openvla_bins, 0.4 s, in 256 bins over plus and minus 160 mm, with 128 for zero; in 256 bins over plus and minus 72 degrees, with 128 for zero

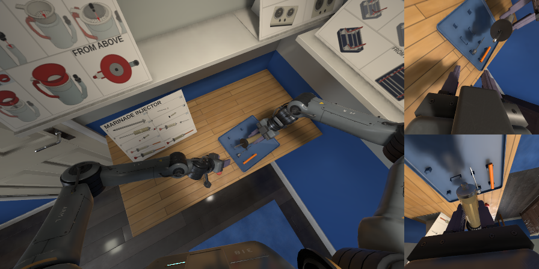R 273 24 767, -44 52 73, 43 84 -33, 32. L 105 130 733, 62 -2 79, 77 21 -60, 52. Base. Head -9 69. Camera 872, 0 -36 -93

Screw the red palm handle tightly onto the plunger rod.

128 128 128 128 128 128 0 126 151 139 113 104 133 141 128 128 128 128 128
